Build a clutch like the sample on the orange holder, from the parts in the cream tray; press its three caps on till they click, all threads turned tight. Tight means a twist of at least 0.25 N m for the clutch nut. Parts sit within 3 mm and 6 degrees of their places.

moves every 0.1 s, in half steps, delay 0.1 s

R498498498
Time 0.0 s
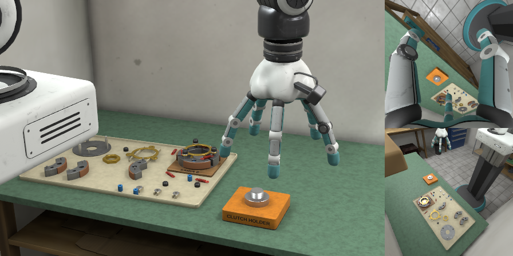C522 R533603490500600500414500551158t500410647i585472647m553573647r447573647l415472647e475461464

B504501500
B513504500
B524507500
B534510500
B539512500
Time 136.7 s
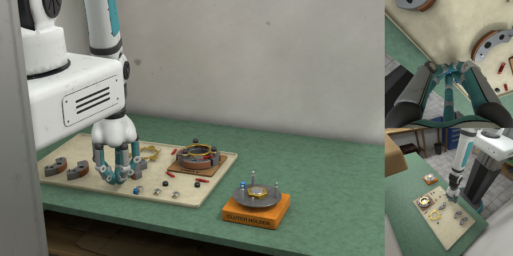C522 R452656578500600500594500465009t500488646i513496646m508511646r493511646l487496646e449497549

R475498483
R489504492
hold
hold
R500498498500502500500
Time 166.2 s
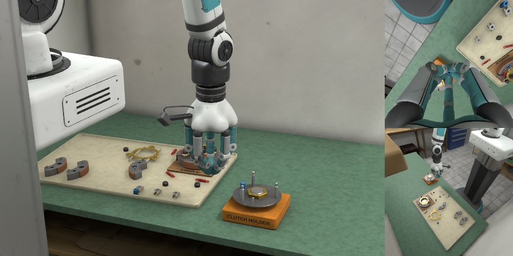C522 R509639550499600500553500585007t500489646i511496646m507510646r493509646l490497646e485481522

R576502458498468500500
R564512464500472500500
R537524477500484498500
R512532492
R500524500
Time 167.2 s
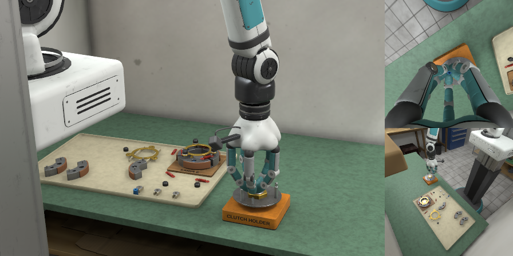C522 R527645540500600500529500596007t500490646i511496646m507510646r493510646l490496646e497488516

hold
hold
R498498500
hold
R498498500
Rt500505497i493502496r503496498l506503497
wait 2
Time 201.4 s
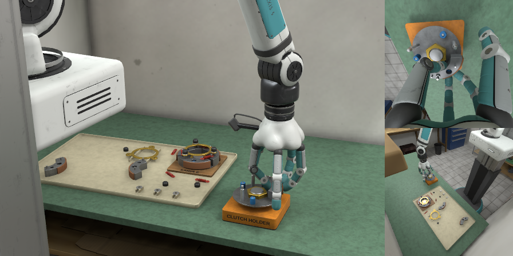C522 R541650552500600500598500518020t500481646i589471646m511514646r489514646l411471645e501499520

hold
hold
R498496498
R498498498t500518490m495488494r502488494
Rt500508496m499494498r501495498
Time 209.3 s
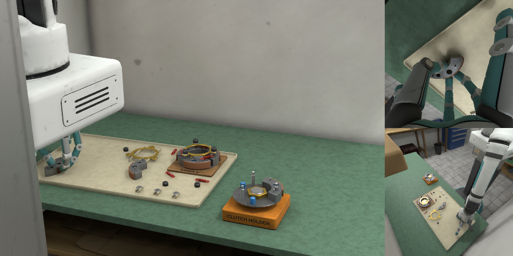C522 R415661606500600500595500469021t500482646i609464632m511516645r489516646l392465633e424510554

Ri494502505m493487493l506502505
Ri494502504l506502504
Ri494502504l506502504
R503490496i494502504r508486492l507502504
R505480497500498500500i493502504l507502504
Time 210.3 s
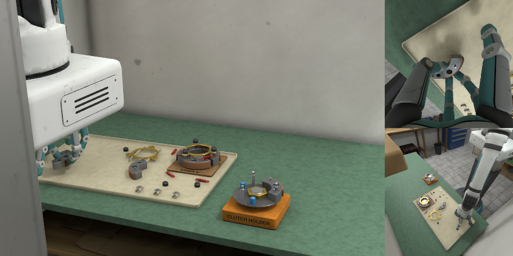C522 R421654603500600500599500485021t500482646i592470644m511515646r490515646l409471644e428503552

R585474460500442500500i498500501
R590476459500438500500
R592478459500438500500
R592478459500438500500
R590478457500436500500r506485491
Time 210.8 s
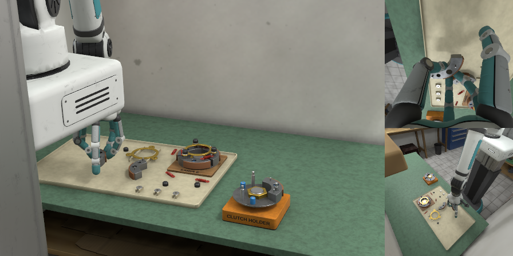C522 R445648592499600500592500540021t500482646i589471645m511515646r490515646l411471645e443493548

R590480457500436498500
R592482459500436498500
R592482457498436500500
R592482457500436500500
R592484457500436500500
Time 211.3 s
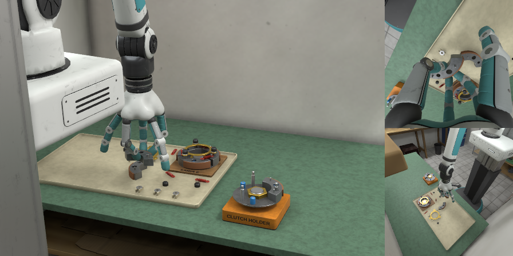C522 R471643581500600500552500585021t500482646i589471645m511515646r489515646l411471645e459487542

R592484459500438498500
R592486457500438498500
R592486457500436500500m495486492
R592486457498436500500
R592488457498436498500
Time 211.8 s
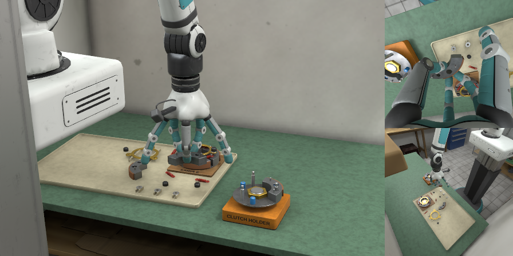C522 R496640570499600500494499600021t500482646i589471645m511515646r489515646l411471645e475485533

R587490460500438498500
R578492464500444500500
R565496470500454500500
R550500475500464498500r505485492
R532502482500476498500
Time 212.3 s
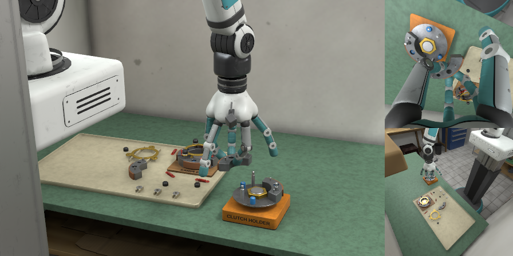C522 R519638560499600500444499583021t500482646i589471645m511515645r490515646l411471645e487486524

R518500491500488498500
R505500497
hold
hold
Rm496486493r505485492
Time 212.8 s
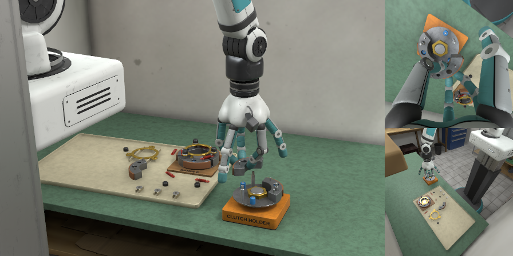C522 R524639558500600500434500575021t500482646i589471645m511515645r489515646l411471645e490487523

hold
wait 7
Rr504484492
hold
R498502500
R498508500500502500500
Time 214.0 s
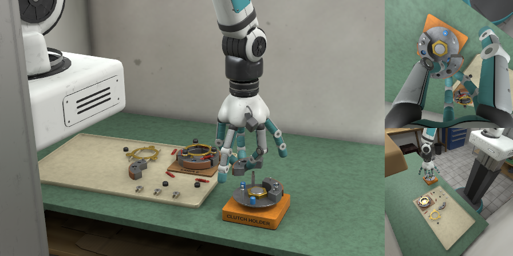C522 R524639558500600500434500575021t500481646i589471645m511515645r489515646l411471645e490487523

R498512500500504500500
R500510500
R500506500
R500506498
hold
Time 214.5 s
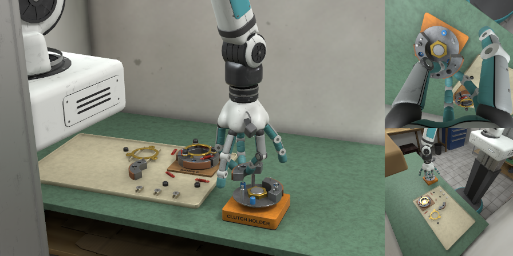C522 R523643559500600500436500577021t500481646i589471645m511515645r489514646l411471645e490489524

R498500498t500519489m497486493
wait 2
R500498498
R500500498
R500506498
R498514498
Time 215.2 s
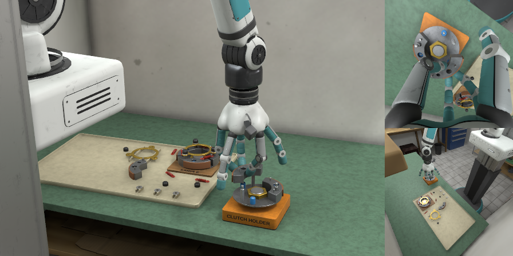C522 R523644558500600500436500577021t500481646i589471645m511515645r489514646l411471645e491490525

R498518498
R500516498
R500510498
R500504498
hold
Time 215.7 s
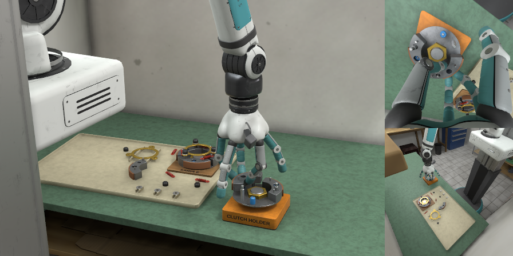C522 R523648558500600500436500577021t500481646i589471645m511514645r489514646l411471645e492494526

hold
R500502498m497486493r503484492
R500506498
R498506498
R498502498
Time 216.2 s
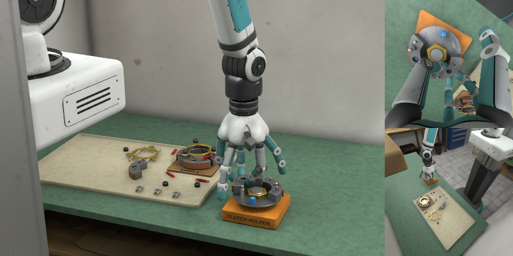C522 R523650559500600500436500577021t500481646i589471645m511514645r489514646l411471645e493495526

R500500498
hold
hold
hold
R498498498t500513493m498491496r503491495
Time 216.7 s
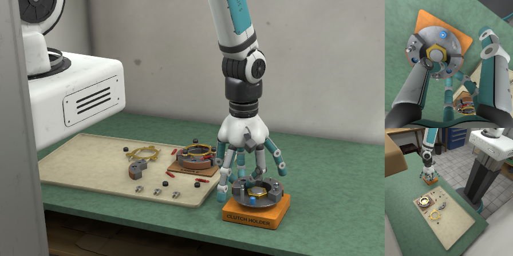C522 R523650559500600500436500577021t500481646i589471645m511514645r489514646l411471645e493496527

Rt500503498m500498499r500497499
Rt500499500m500501500r499500500
Rm501500500r499500500
Rt500499500m501500500r499500500
Rt500499500r499500500
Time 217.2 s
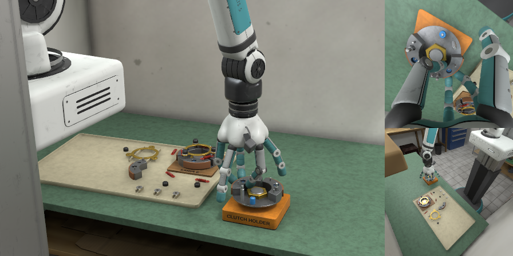C522 R523650559500600500436500577024t500480646i589471645m512517646r488516646l411471645e493496527

Rt500497500m502501499r498502499
Rt500496500m502501499
Rm502501499
Rr500501500
Rt500496501
hold
Rm499500500
Rt500496502
hold
R500494498t500495502m501500500r499500500
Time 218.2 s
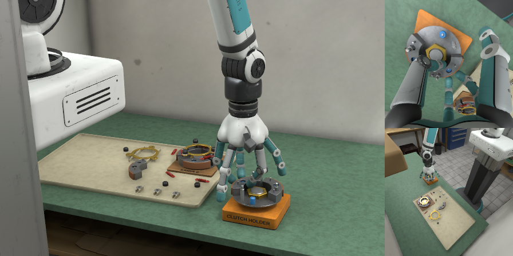C522 R523650559500600500436500577029t500478645i589471645m513518645r486518646l411471645e493496527

R500482498
R496470501t500497501i503499499r499501500l497499499
R479466514500496500500t500501500i513496493m501502501r499502501l488496494
R460468529500490500500i516495490l487496492
R439476541500484500500i515495489l487496492
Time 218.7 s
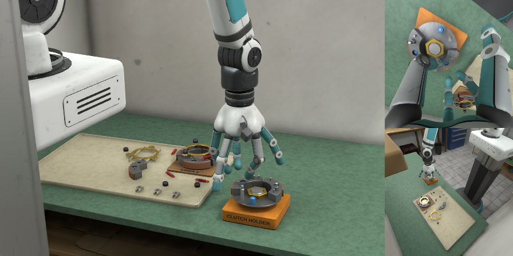C522 R520644561500600500434500575033t500474647i596468642m514519645r485519646l404468642e490491526

R427484551500482500500i512496490l488496491
R418490555500480500500i508498493m500501501r500501500l490497492
R415494557500478502500i506498495l493498494
R415496559500478502500
R415500559500480500500
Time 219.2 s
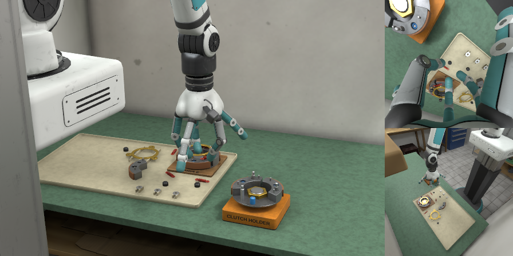C522 R499641576500600499421500561035t500475647i612463630m515520647r485520646l389464631e477488534

R415502559502480500500l499500499
R417502559502478502500
R417504557502478502500
R420506556502480500500
R427508551500482500500
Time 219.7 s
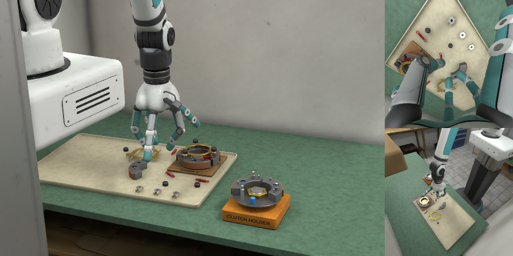C522 R475642593500600500410500544035t500474647i613463629m515520647r485521646l388464629e462491543

R439510543500484502500
R453512532502488502500
R469510520502492500500
R484506509
R496504501
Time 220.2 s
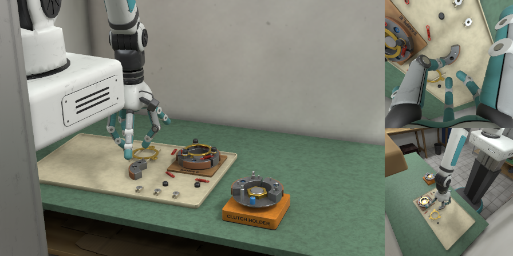C522 R462646603500600500406500533035t500475647i613463629m515520647r485521646l388464629e452496548

hold
hold
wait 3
R501496496
hold
hold
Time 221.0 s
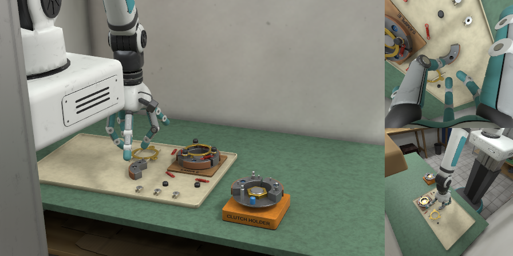C522 R461646603500600500406500533035t500475647i613463629m515520647r485521646l388464629e452497549

R501524496
R501548496
R503550496
R503540496
R501530496
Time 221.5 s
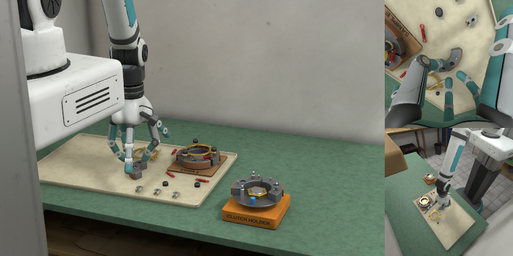C522 R462655602500600500406500533035t500474647i613463629m515520647r485521646l388464629e452503551

R499522496
R500514498
R500508498
R500504498
hold
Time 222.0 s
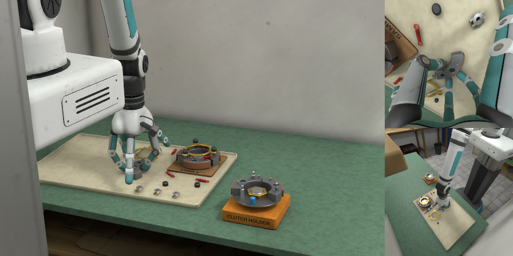C522 R462661602500600500406500533035t500475647i613463629m515520647r485521646l388464629e453509553

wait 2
Rt500504500m498497500r502497500
Rt500507500m496494500r504495500
Rt500510500m497496500r506492500
Rt500505500m496495500r500500499
Rt500501499m498498499r501499499
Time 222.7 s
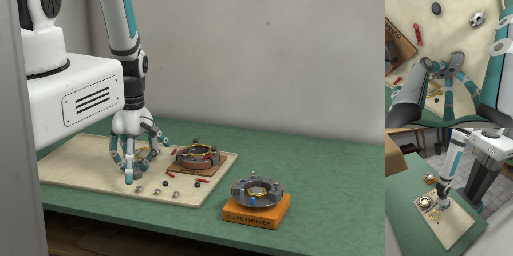C522 R461661602500600500406500533025t500480647i613463629m513517647r488517647l388464629e453509553

Rt500508495i498501502m495493496r504493496l502501502
Rt500515491i495502504m492488492r508487493l506502505
Rt500519488i494502505m490485489r510485491
Ri494502505m490485490l506502505
Rt500519489i494502505l506502505
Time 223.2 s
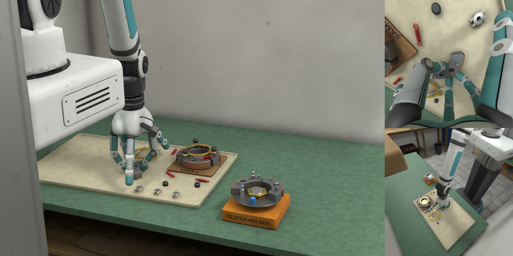C522 R461661602500600500406500533021t500482646i608465633m510516646r489516646l393465634e453509553

Ri494502505m491485491l506502505
Ri494502504l506502504
Ri494502504m492485491r508486492l506502504
R500488498i494502504l507502504
R500476498i493502504l507502504
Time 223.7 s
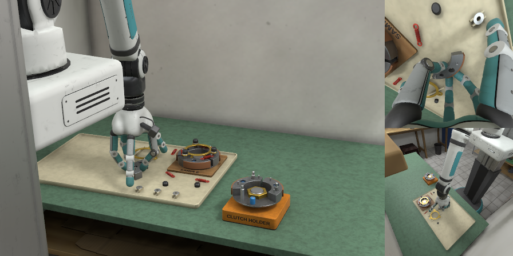C522 R461661602500600500406500533021t500482646i599468640m510516646r490516646l401468640e453509553

R505468495500508500500i494502504r507486492l507502504
R511464488500520500500l506502503
R518464481500536500500i497501502
R523470476500550500500i499500500l503501501
R528474471500560500500
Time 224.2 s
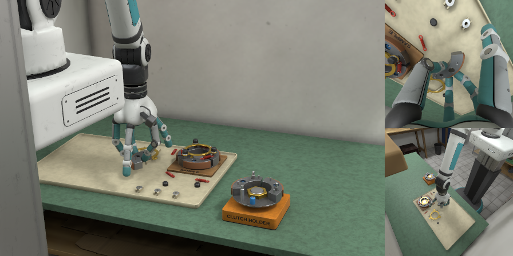C522 R464653600500600500415500552021t500482646i592470644m511515646r489516646l410471645e454502551

R530476469500568500500
R531480467500572500500i498501501m493484491
R531482465500572500500
R533482466498570500500
R533484468498570500500
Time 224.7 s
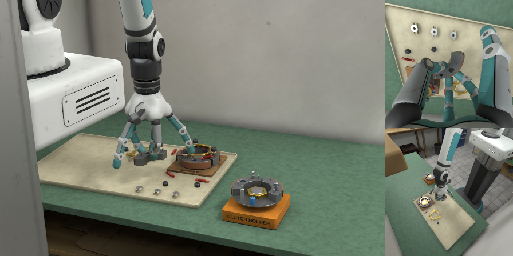C522 R473648591500600500465500594021t500482646i591470645m511515646r490515646l411471645e459495546

R533486468500572500500
R533486466500572500500
R533486466500572500500
R533486466500572500500
R533486468500572500500t500519488i499500500r506486492
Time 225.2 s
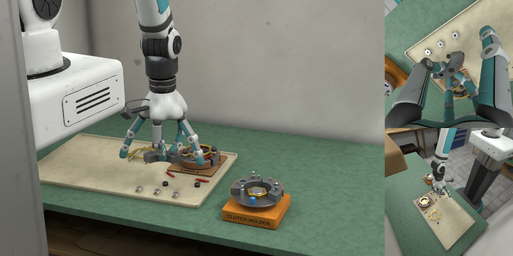C522 R482644583500600500533500594021t500482646i590471645m511515646r490515646l411471645e465490541

R531488465500572500500
R533488466500572500500
R533490466498572500500
R533490468498572500500
R531490465500572500500
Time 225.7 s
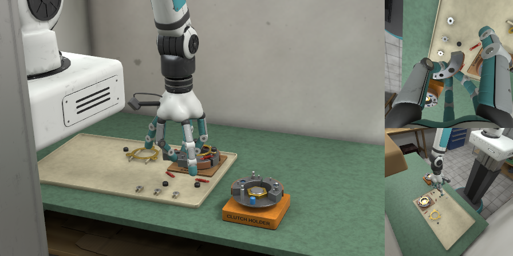C522 R491642574500600499586500551021t500482646i589471645m511515646r490515646l411471645e471487536

R531490465500572498500
R533490466500572498500m494484491r505486493
R533492468500572500500
R533492468500572500500
R533492466500572500500
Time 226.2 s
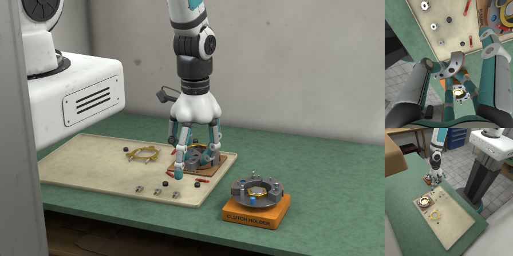C522 R500640565500600500599500484021t500482646i589471645m511515646r489515646l411471645e477485531

R533492466500572500500
R533492466500572500500
R531492467500572498500
R531494467500572498500
R531494465500572500500
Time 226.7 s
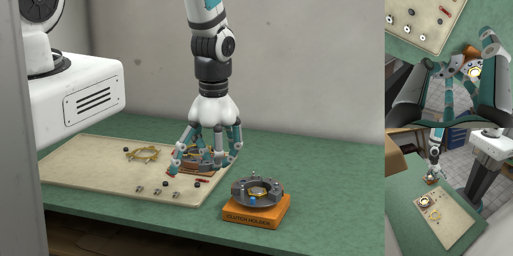C522 R509639557500600500565500424021t500482646i589471645m511515646r489515646l411471645e482483526

R533494466500574500500
R533494468500572500500
R531496467500572500500
R531496467498572500500m494483490r504485492
R531498467498568500500
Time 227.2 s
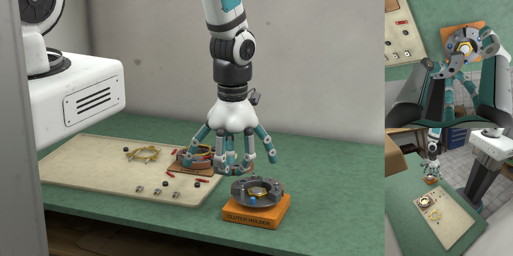C522 R518638548500600500501500400021t500482646i589471645m511515646r489515646l411471645e488482520

R528500471500562498500
R523500476500552498500
R516502481500540500500
R511502488500526500500
R505502493500512498500
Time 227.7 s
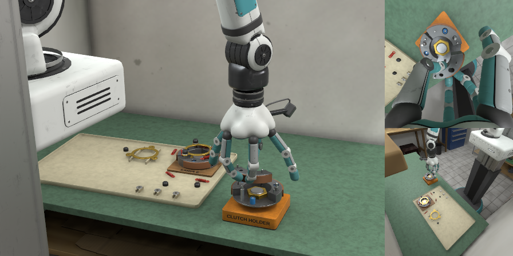C522 R525639542499600500453500412021t500481646i589471645m511515646r489515646l411471645e493483515

R501500496500504498500t500520488m495484491r504486493
R498498498500502500500
hold
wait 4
R498498500
hold
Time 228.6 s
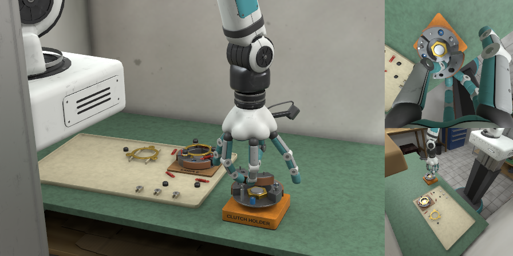C522 R525640541500600500449500414021t500481646i589471645m511515646r489515646l411471645e493484515

hold
hold
hold
Rm496483491
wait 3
R499504496500498500500
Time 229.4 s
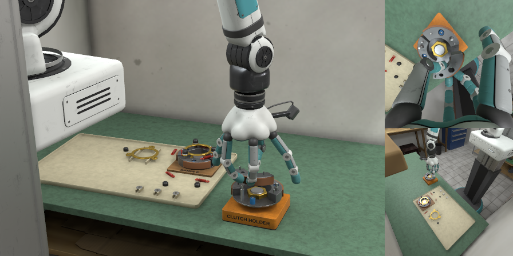C522 R525640541500600500449500414021t500481646i589471645m511514646r489515646l411471645e493484515

R499510496500494500500
R499512496
R498508498
R498506498
R500506498
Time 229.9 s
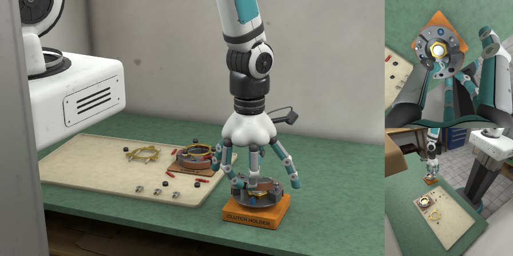C522 R525643541500600500452500413021t500481646i589471645m511514646r489515646l411471645e495486516

hold
R500498500
hold
hold
R498504498
R498512498t500521487r503486493
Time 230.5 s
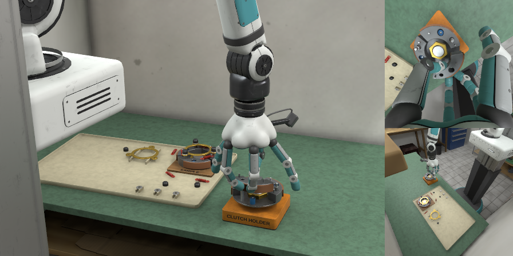C522 R525644541500600500452500413021t500481646i589471645m511514646r489515646l411471645e495487516

R498518498
R498518498
R498512498
R500506498
hold
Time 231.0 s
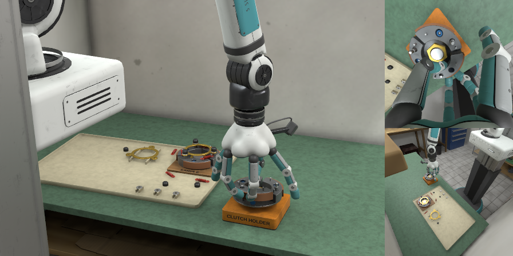C522 R525648541500600500452500413021t500481646i589471645m511514646r489515646l411471645e497490518

hold
hold
R498502500
R498506500
R500504498
R500502498
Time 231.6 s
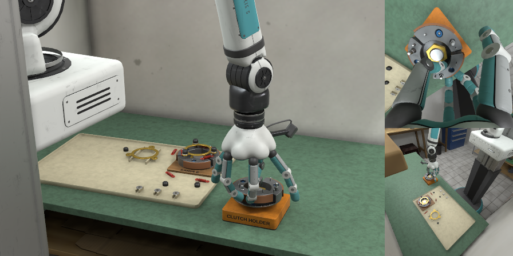C522 R525650541500600500452500413021t500481646i589471645m511514646r489515646l411471645e497491518

hold
hold
Rr502486494
hold
hold
